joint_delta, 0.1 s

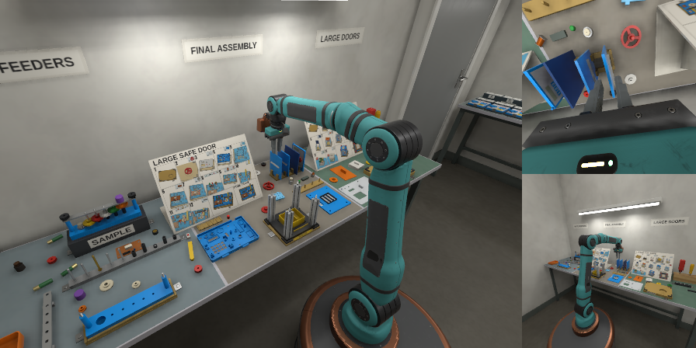R joints 17 7 93 0 79 -3, 703 -192 163, 0 0 -100, 24 97 0, 22. Base. Camera 13 672 771, 56 -61 -56, -73 -68 1

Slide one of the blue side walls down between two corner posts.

R500500503500497500500 B500500500
